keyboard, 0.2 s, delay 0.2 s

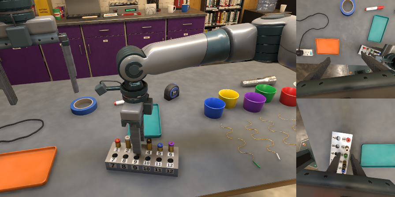R -44 427 421, 0 100 0, 15 0 99, 40. L -257 225 399, 0 100 0, 94 0 34, 128. Camera 481, -2 53 85, 100 4 0

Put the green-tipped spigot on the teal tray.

R> x40
